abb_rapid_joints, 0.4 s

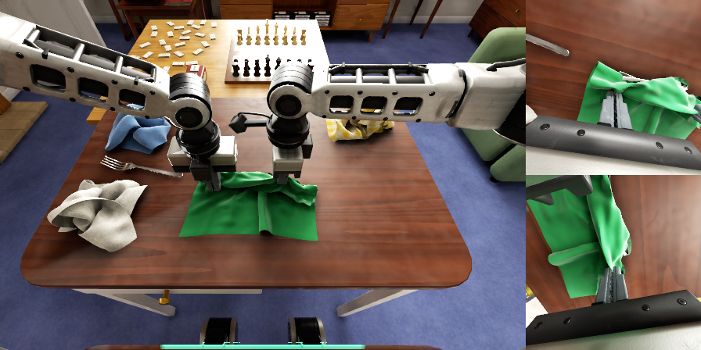R joints 79 22 -94 100 78 -83 -12, 403 -41 847, 0 0 -100, 100 0 0, 2. L joints 100 28 -122 109 90 -61 78, 390 103 838, 0 -1 -100, 0 -100 1, 2. Torso joints 397. Base. Head 0 54. Camera 113 0 1260, 58 0 -81, 0 -100 0
T_ROB_R: MoveAbsJ [78.7,22.1,-94.5,99.5,78.3,-83.4,-11.8], vmax, fine, tool0;
T_ROB_R: g_MoveTo 2.0;
T_ROB_L: MoveAbsJ [99.8,28.0,-122.3,108.5,89.9,-60.7,78.3], vmax, fine, tool0;
T_ROB_L: g_MoveTo 2.1;
Set_torso [396.8];
Set_base [0.0,0.0,0.0];
Set_head [0.0,54.4];

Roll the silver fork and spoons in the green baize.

T_ROB_R: MoveAbsJ [80.5,22.4,-95.0,101.2,79.7,-83.5,-10.6], vmax, fine, tool0;
T_ROB_R: g_MoveTo 4.4;
T_ROB_L: MoveAbsJ [101.2,28.8,-121.8,110.0,90.9,-61.7,78.5], vmax, fine, tool0;
T_ROB_L: g_MoveTo 4.5;
Set_base [-0.1,0.0,0.0];
Set_head [0.1,54.5];
